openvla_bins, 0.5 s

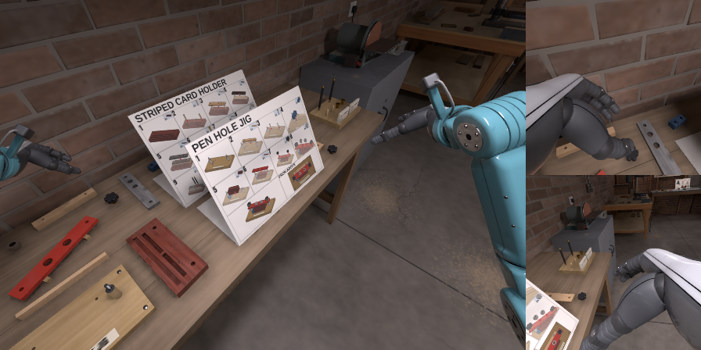R 281 -99 514, -45 12 88, 77 -45 45, 96, tips 15 -12 123, 21 106 124, 4 106 125. L -476 -25 578, 36 26 90, 78 44 -44, 43, tips 15 -17 124, 21 -75 125, 4 -76 125. Base. Head 0 45. Camera 1446, 0 -71 -70

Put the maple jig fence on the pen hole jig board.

128 128 128 128 128 128 255 128 128 128 128 128 128 128 128 128 50 174 154 113 119 134 101 128 127 128 128 128 128 128 128 128 128 128 128 128 128
